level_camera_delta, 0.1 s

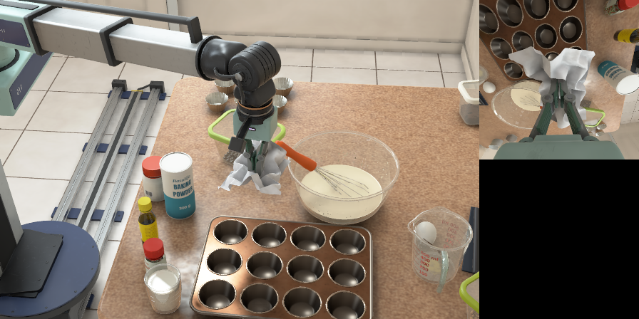R 10 863 1042, 0 100 0, -94 0 33, 2. Base. Camera 1988, -2 63 78, 100 3 0

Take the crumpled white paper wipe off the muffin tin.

R522467545500508500498
